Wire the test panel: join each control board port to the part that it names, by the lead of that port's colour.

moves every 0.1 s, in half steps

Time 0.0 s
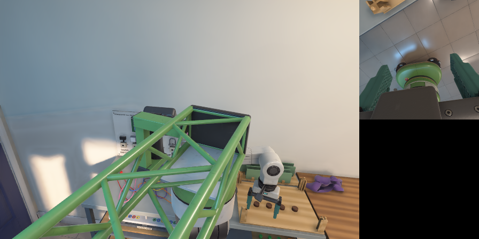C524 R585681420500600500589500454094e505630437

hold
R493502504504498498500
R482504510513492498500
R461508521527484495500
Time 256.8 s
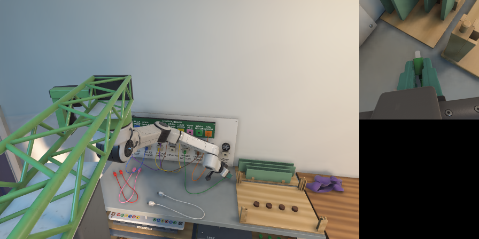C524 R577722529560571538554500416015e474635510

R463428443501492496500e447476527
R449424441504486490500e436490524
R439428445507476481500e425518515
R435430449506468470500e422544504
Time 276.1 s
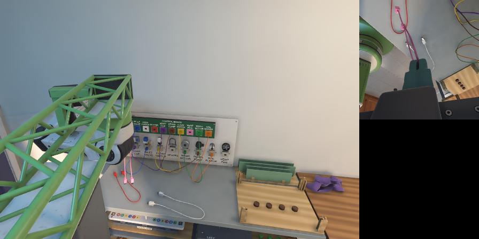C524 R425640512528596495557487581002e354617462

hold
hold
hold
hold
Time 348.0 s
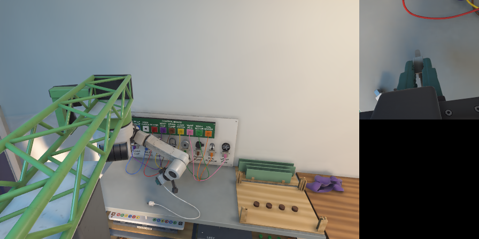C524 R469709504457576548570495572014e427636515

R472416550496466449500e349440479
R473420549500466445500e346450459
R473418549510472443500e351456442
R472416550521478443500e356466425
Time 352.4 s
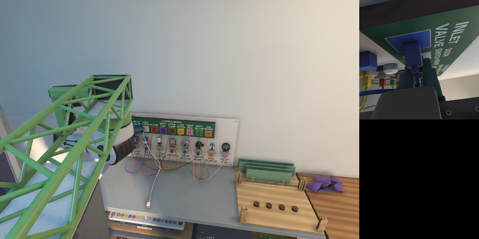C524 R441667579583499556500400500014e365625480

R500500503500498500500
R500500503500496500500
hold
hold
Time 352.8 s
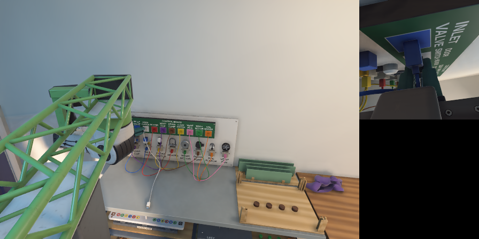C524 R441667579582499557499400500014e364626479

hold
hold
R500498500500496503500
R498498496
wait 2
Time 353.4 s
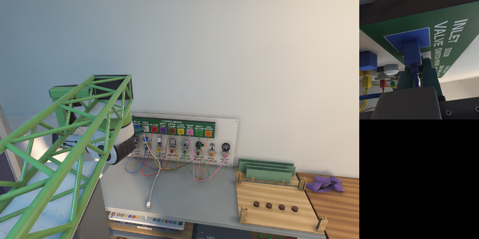C524 R441667579581500559500400500014e364626478

R500498500500500500500
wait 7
R500500500500500500515
hold
hold
hold
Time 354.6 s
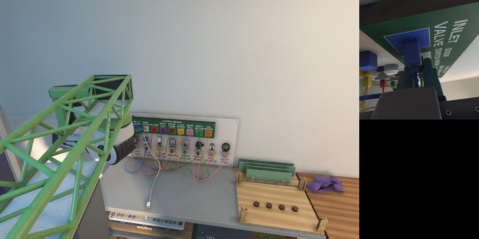C524 R441667579581500558501400500020e364625478

hold
hold
R501498499
hold
hold
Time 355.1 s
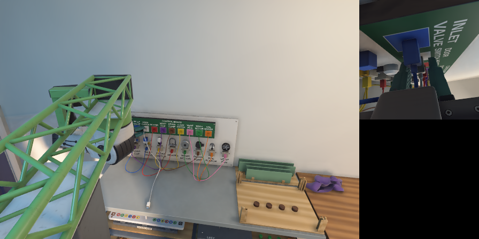C524 R441667579581500558501400500029e364625478

R498500496
R488498478
R475496454499502499500
R468486423
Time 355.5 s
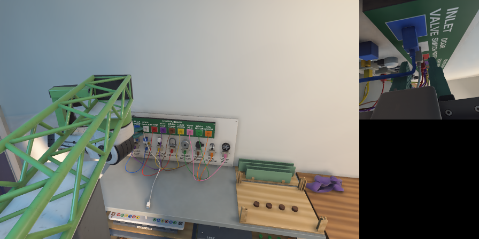C524 R437667572581500558500400501029e361624474

R469478399501502499500
R478472380507508501500
R492472377517520502500e465492409
R504480391528536505500e483508442
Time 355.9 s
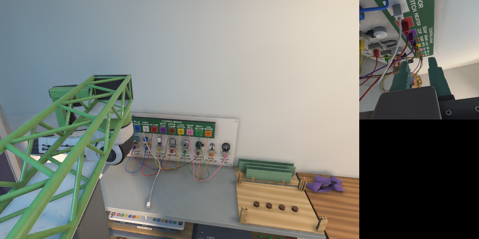C524 R434662548586497550501400492029e352620455

R510488411541548506500e498516484
R515496426547554506500
R517502436550556506500
R517506442551556507500
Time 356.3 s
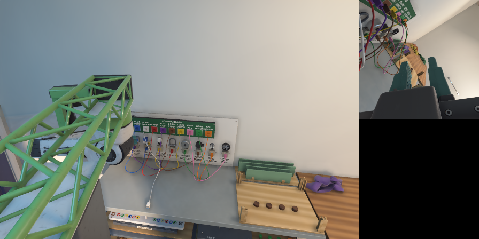C524 R436661533599491512496409460029e353624456

R518508443553554506500
R518512443554552504500
R520518444555552503500
R521522446558550503500
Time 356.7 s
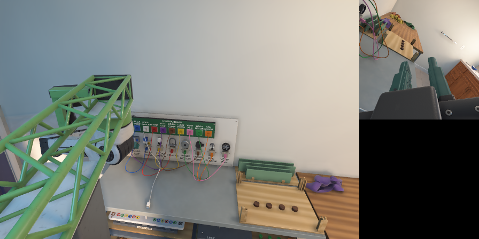C524 R440664521596497472478431432029e357627465

R524526446561546503500
R522532444561540503500
R525538444562538504500
R527546445564534508500
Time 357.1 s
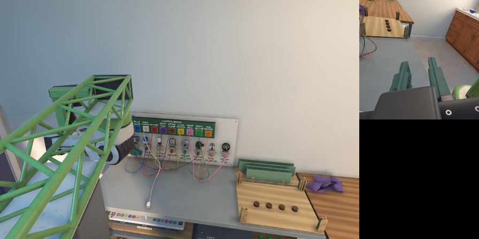C524 R445672509584518448456465417029e359628470

R528552447564532511500
R527558448563530515500e493484493
R527560454561530519500e494476500
R527560462557534524500e502468518
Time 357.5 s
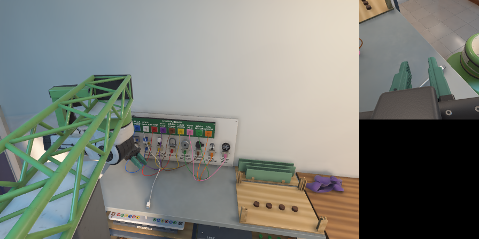C524 R451684499567551446439497421029e359625470

R525560468552538527500e514466538
R522556474547542528500e524478547
R519554482546546527500e533484556
R519552488543550527500e541492564
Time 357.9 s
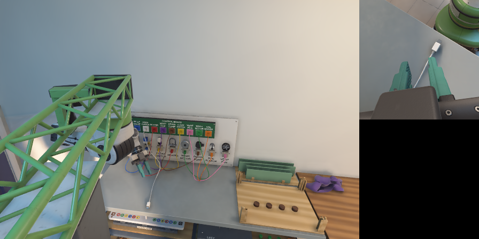C524 R456696494537580452416506446029e363620479

R518552490539552526500e551502568
R517554494535550524500
R516554498529546519500
R513546501519530512500
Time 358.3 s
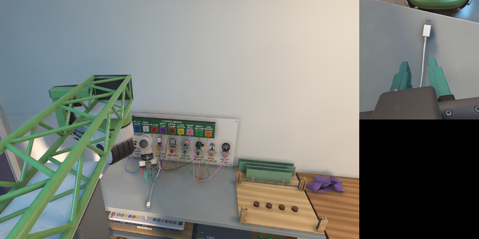C524 R459707493509593464402501479029e375621493

R509538503509514505500
R503522503504504501500
hold
hold
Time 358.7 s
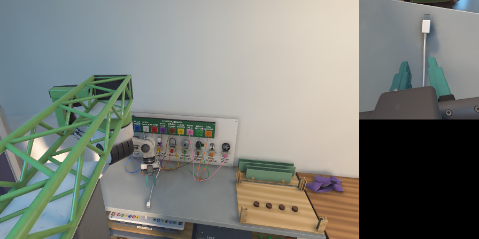C524 R460711493506594467402500482029e378623496

hold
R500504492494502500500
R497508480490504499500
R496516469484508499500
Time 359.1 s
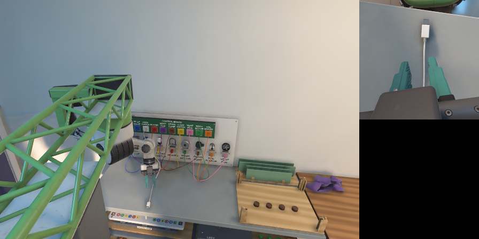C524 R460712491506593463401500484029e379624496

R495520459479510499500
R495526456476512499500
R495528459473512499500
R495530462470514499500
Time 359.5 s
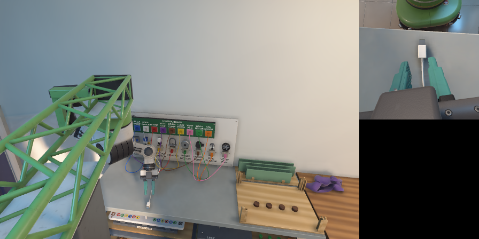C524 R458718482503584445400498493029e382629497

R495532465469514498500
R496536469467516497500
R498536476469514498500
R500530486479510499500
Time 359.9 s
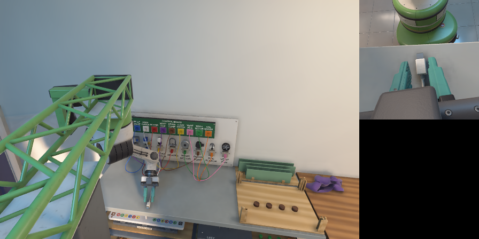C524 R458726476497569428400500504029e389637499

R498520496
R499510499
hold
hold
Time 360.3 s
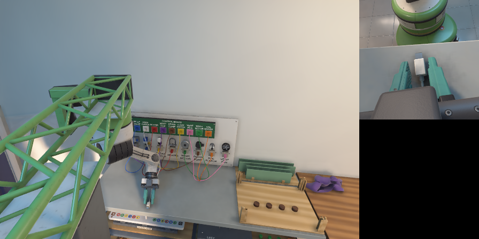C524 R458728475496568427400500505029e391640500

R500498500501500501470
hold
hold
hold
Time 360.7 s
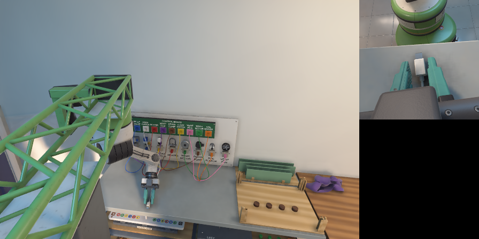C524 R458728475496568427400499505023e391640500

hold
hold
hold
hold
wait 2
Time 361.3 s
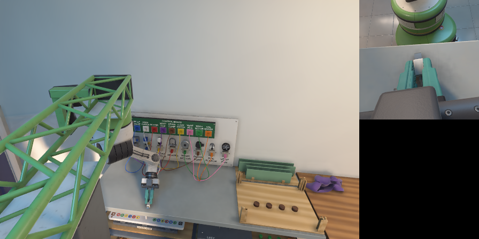C524 R458728475496568427400499505014e391640500

R497482500
R493460499e479480494
R475430501500500497500
R452410504498504496500
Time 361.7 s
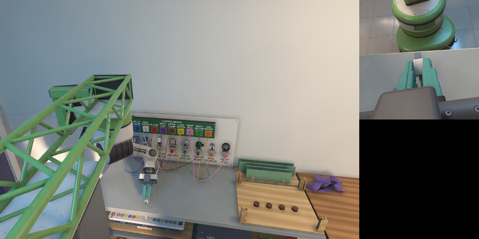C524 R454717476497569427400501505014e386635499

R431410515500518489500
R423426523499536480500
R425448533498548476500
R429464540498554473500e480466489
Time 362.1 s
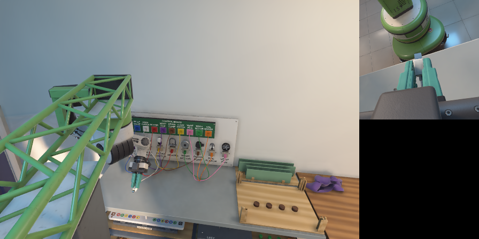C524 R438703481487570429406515531014e377620495

R435476543498556470500e487480490
R439482544498558470500e488482492
R442486544496558472500
R443488545496558472500e487494488
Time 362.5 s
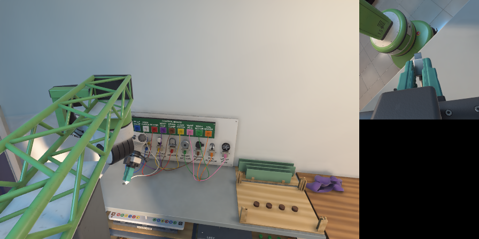C524 R425700491474572436432534565014e374616493

R445490547495558470500e482506481
R445490547494556472500e482514478
R448492547494556472500e478514474
R449494548496554472500e479506475
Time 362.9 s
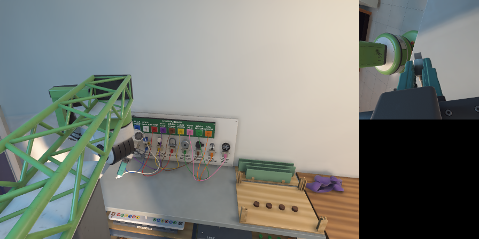C524 R414698501466576445472548584015e370618488

R452494551498554470500e479510472
R453492552499554472500e478504471
R456494552503556470500e476508467
R462494555508556471500e474500464
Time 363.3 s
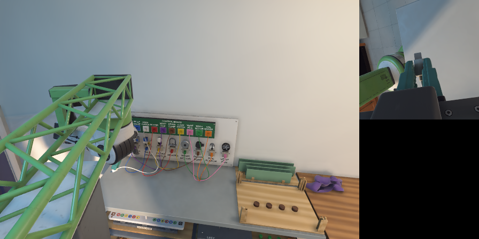C524 R404696512464585460517548586015e365619482

R466498556512556473500e473502461
R469498559516556474500e473500458
R473500560523558475500e472504451
R476500560529558478500e470512441
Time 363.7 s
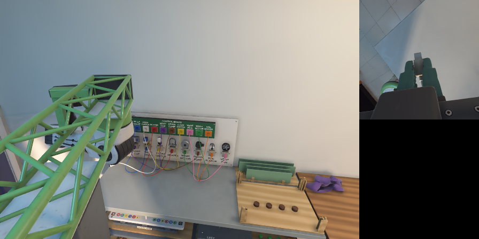C524 R398696525470594487559530575015e360620473

R482502560533558482500e473514441
R488504560538558486500e476512441
R492506561539560490500e477512440
R496506560541560492500e481526435
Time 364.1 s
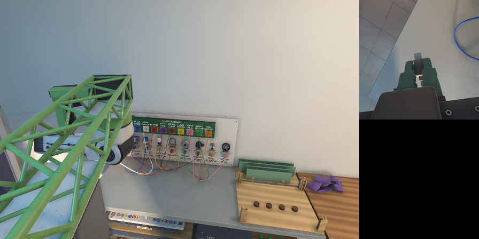C524 R395697538480595523588506548015e354622461

R497508561541558495500e487544432
R499510562542556496500e493548438
R500512566544554500500
R503514572542552502500
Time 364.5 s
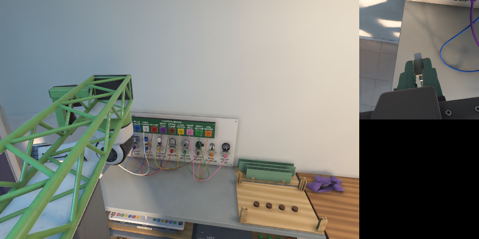C524 R395699552498583555599497510015e352631449

R504516586540548505500
R506516599534542505500e522550518
R507516606521526504500e533548550
R509514604510510501500e535528574
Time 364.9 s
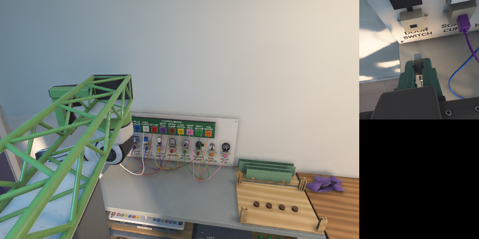C524 R395702570511571569599500485015e356639453

R509512580e529510569
R507506551
R503502523
hold
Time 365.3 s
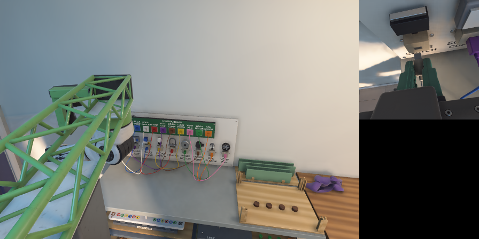C524 R397703582511571570599500484015e361640464

hold
hold
hold
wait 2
R501498501500502500500
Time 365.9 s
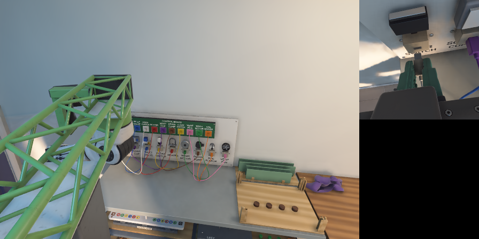C524 R397704582511571570599500484015e361641464

R502498504501502499500
R502498507
R502500510
R502500513
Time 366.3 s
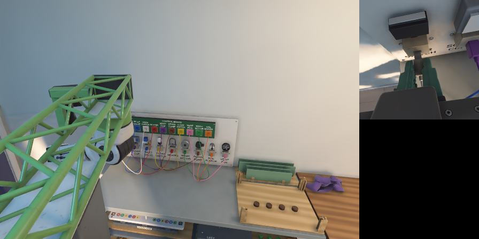C524 R397703583512570570599500483015e361640465

R502500513
R503498511
R502498513
R502498513
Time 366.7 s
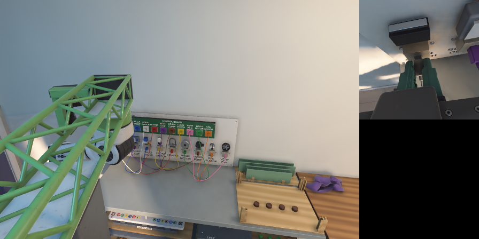C524 R398704586512570570599500483015e362640467

R502498513
R502498516
R502498518
R503498520
